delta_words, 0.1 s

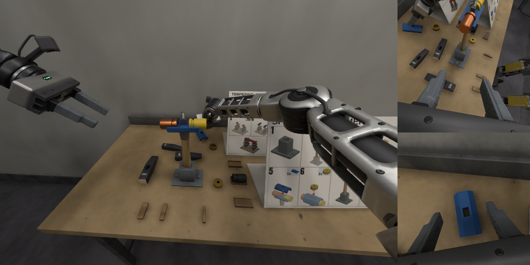R 22 382 606, -20 77 60, 95 1 31, 70. L -257 158 299, 70 70 10, 15 0 -99, 55. Base. Head -12 35. Camera 460, 0 57 82, 100 0 0

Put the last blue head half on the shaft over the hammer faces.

R down 4 away 2 tipaway 0 L right 0 B500500500 E501500
